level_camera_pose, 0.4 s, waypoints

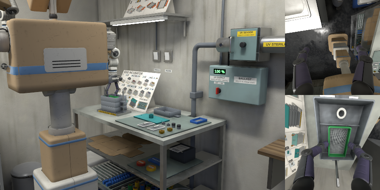R -211 343 1894, -1 100 0, -66 0 -76, 51, tips 0 -18 146, 0 49 146. L -746 60 1551, 0 100 1, 82 0 58, 126, tips 0 75 146, 0 -74 147. Base. Camera 458, 0 18 98, 100 1 0
R447586724499600500434500424051t500500500i500500500 L313515638500600501582500558126t500500500i500500500 B500500500

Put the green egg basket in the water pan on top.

R447587724499600500434500425036t500510496i500484499 L314515638
